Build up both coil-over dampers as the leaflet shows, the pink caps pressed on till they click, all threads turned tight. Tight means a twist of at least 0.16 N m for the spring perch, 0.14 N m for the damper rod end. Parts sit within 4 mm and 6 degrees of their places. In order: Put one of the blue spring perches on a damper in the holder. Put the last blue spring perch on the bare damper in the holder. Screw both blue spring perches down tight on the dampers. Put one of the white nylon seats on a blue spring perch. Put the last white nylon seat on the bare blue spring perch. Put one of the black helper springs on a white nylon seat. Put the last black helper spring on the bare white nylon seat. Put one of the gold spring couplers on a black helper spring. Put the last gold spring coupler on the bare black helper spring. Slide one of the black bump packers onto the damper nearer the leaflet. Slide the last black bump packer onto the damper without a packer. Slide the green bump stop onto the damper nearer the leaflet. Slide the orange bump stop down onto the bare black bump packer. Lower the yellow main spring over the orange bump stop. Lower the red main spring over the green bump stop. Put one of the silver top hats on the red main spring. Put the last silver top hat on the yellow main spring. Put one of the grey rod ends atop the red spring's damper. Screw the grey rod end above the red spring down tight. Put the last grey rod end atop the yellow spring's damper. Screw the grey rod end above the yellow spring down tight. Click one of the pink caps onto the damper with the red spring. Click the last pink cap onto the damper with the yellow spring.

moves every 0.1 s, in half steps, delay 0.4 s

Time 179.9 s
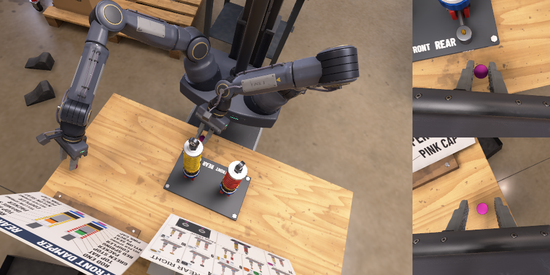C563 R398719331465587464428500569043e436645425 L517714351469587462422500563023e600617364

L564504429500492500500
L553508443500494500500
L528506469
L510502491
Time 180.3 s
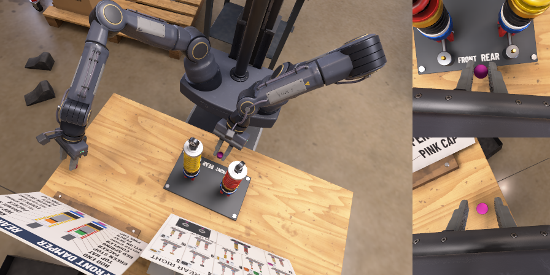C563 R398719331465587464428500569043e436645425 L533711333472587458417500555023e613615371

hold
hold
L500500503
L500504503
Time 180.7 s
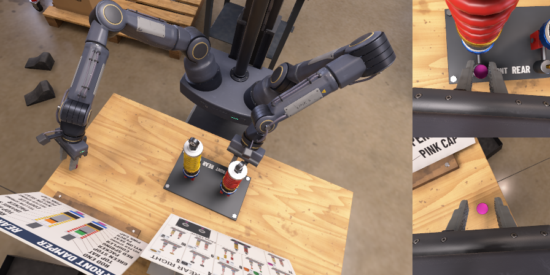C563 R398719331465587464428500569043e436645425 L542712323474587458415500552023e616615371

L502510501
L502516501e498510480
L500520503e497510479
L502520501
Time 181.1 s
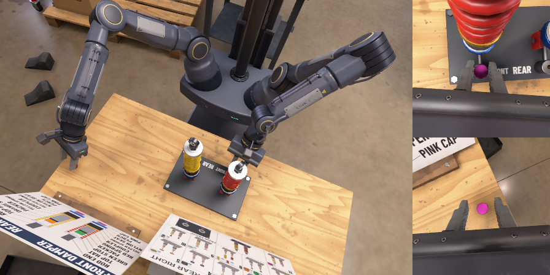C563 R398719331465587464428500569043e436645425 L542712323474587458415500552023e616615371

L499516502
L502512501
L503512503
R502498501 L503514503
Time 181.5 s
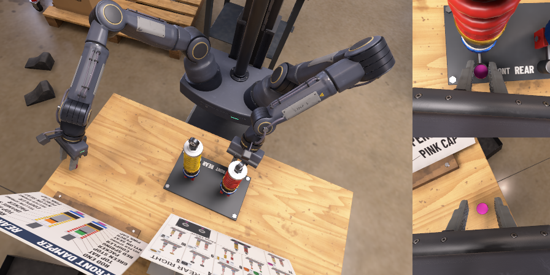C563 R398719331465587464428500569043e436645425 L542716323474587458415500552023e615617368

hold
L502510501
L502500501
L502492501
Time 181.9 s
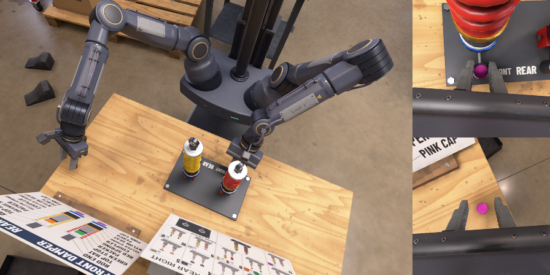C563 R398719331465587464428500569043e436645425 L542718323474586457415500552023e615617367

L502490501
hold
hold
hold
